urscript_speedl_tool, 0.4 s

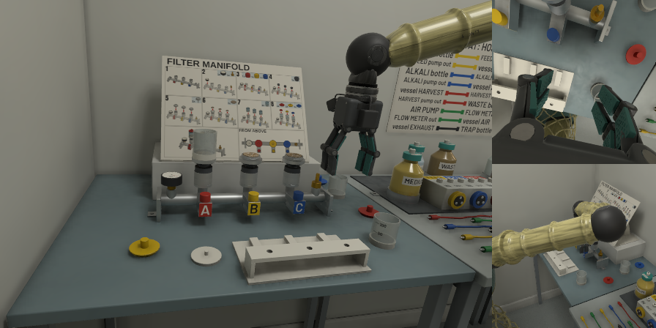R 238 190 659, -1 100 0, 98 1 22, 74. Camera 362, 2 29 96, 100 -8 0

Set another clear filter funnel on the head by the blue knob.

speedl(in_tool([-0.077, 0.174, 0.081, 0.00, 0.00, 0.00]), a=5)
rq_move(85)
